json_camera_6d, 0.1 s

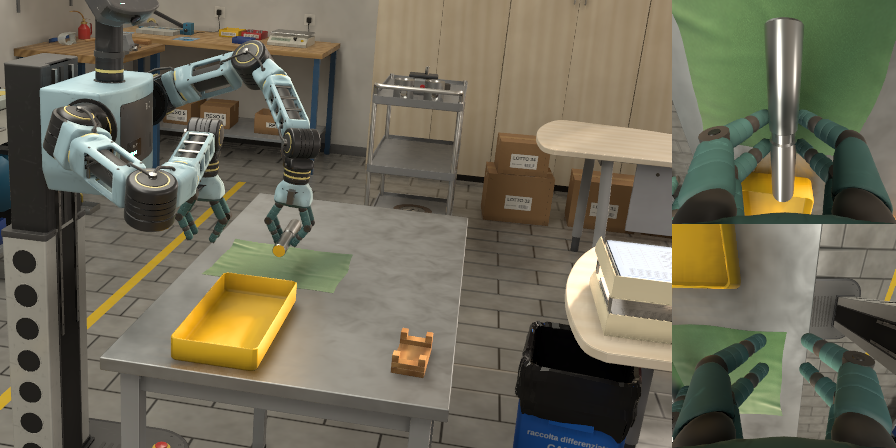R -290 19 1868, -7 95 32, -99 -11 11, 35, tips 19 -26 131, 19 26 131, -19 26 131, -19 -26 131. L -110 29 1942, -15 93 32, 98 19 -9, 24, tips 19 19 131, 19 -21 131, -19 -20 131, -19 19 131. Base. Camera 728, 7 -95 -31
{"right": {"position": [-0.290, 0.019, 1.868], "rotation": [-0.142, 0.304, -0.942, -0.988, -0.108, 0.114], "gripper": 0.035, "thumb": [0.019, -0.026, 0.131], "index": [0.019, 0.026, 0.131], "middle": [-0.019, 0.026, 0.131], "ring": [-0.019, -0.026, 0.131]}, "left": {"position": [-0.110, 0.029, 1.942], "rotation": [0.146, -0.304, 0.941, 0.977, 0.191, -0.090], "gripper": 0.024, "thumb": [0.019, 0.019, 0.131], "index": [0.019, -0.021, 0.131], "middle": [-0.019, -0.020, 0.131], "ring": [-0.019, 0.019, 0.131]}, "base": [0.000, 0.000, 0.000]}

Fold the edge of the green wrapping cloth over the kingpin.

{"right": {"position": [-0.292, 0.018, 1.868], "rotation": [-0.142, 0.306, -0.941, -0.988, -0.106, 0.115], "gripper": 0.036, "thumb": [0.019, -0.026, 0.131], "index": [0.019, 0.026, 0.131], "middle": [-0.019, 0.026, 0.131], "ring": [-0.019, -0.026, 0.131]}, "left": {"position": [-0.111, 0.025, 1.940], "rotation": [0.146, -0.306, 0.941, 0.978, 0.189, -0.090], "gripper": 0.009, "thumb": [0.019, 0.001, 0.123], "index": [0.019, 0.013, 0.112], "middle": [-0.019, 0.012, 0.113], "ring": [-0.019, -0.012, 0.115]}, "base": [0.015, 0.026, -0.021]}
